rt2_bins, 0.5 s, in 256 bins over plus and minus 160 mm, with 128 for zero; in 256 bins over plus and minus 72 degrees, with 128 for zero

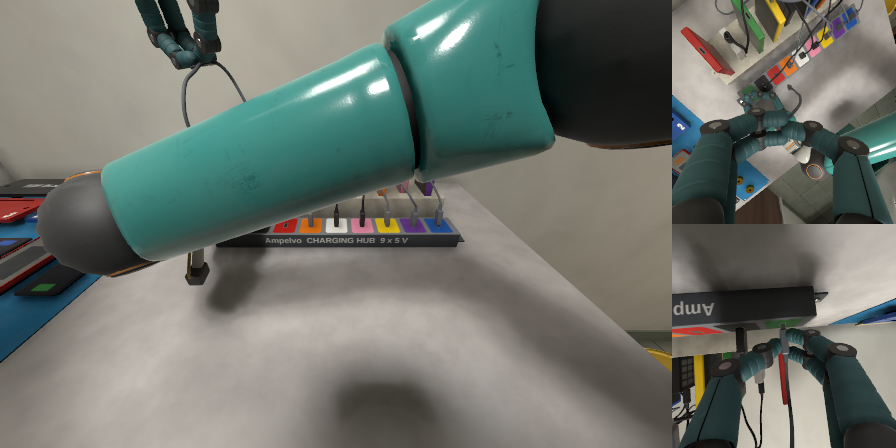R 537 181 56, 87 11 -48, -10 99 5, 1, tips 0 -9 144, 12 10 146, -12 10 146. L 511 147 267, 1 -26 -97, -62 -76 20, 0, tips 0 6 130, 12 -4 131, -12 -3 131. Base. Head 0 33. Camera 197 0 258, 84 0 -54, 0 -100 0

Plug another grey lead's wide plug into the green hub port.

0 128 127 122 128 128 128 255 128 128 128 128 128 128 128 128 128 128 128 128 128 128 128 255 128 128 128 128 128 128 128 128 128 128 128 128 128 128
